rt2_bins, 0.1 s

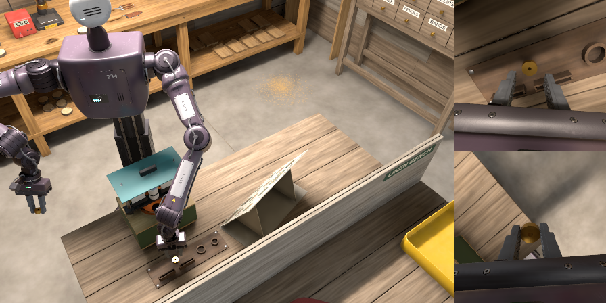R 426 -284 1049, 37 -5 -93, -16 -99 0, 27. L 516 179 791, -1 0 -100, -3 100 0, 40. Base. Camera 1324 312 2231, -68 7 -73, 11 99 -1

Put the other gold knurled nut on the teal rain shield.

0 128 128 128 128 128 128 255 128 128 124 128 128 128 163 128 128 128
